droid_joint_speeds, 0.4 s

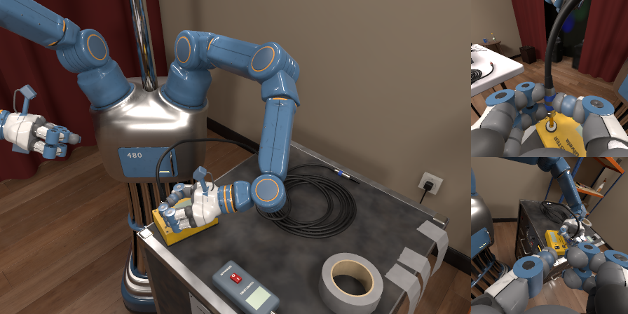R joints 15 32 8 99 44 73 -55, 462 -75 223, -12 92 -37, 92 24 30, 6, tips 0 -1 114, 15 28 95, -15 28 95. L joints 35 63 28 71 29 75 -32, 548 131 99, -5 -98 -21, -100 5 0, 6, tips 0 15 106, 15 -14 109, -15 -14 109. Torso joints 230. Camera 1083 259 656, -79 2 -62, 3 100 0

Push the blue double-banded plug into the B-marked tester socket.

[0.00, 0.00, 0.00, 0.00, 0.00, 0.00, 0.00, 0.95, 0.000, 0.000, 0.000, 0.000, 0.000, 0.000, 0.000, 0.000, 0.000, 0.01, 0.02, -0.01, -0.02, -0.01, 0.01, -0.01, 1.00, 0.000, 0.000, 0.000, 0.000, 0.000, 0.000, 0.000, 0.000, 0.000, 0.000]
